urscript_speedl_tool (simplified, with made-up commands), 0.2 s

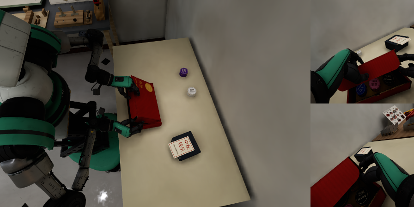R -75 739 252, 76 38 53, 60 -12 -79, 6, tips 16 37 124, 25 60 127, 6 56 125, -10 43 56, -22 41 51. L -109 677 375, 36 91 -19, -93 32 -19, 21, tips 16 -21 124, 16 -70 124, 6 -43 70, -10 -41 62, -22 -39 56. Base. Camera 854, 1 90 44, 100 -1 0

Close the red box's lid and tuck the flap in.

right: speedl(in_tool([-0.033, -0.025, -0.093, 0.26, 0.22, -0.65]), a=5)
right: rq_move(199)
right: set_thumb([-0.003, -0.015, 0.000])
right: set_index([-0.007, 0.027, -0.004])
right: set_middle([0.000, 0.018, 0.000])
right: set_ring([0.000, -0.006, 0.020])
right: set_little([0.002, -0.006, 0.017])
left: speedl(in_tool([-0.004, 0.030, 0.023, 0.22, -0.01, 0.08]), a=5)
left: rq_move(240)
left: set_thumb([0.000, -0.005, 0.001])
left: set_index([0.000, 0.000, 0.000])
left: set_middle([0.000, 0.000, 0.000])
left: set_ring([0.000, -0.005, -0.005])
left: set_little([0.004, -0.005, -0.004])
set_base([0.000, 0.000, 0.00])
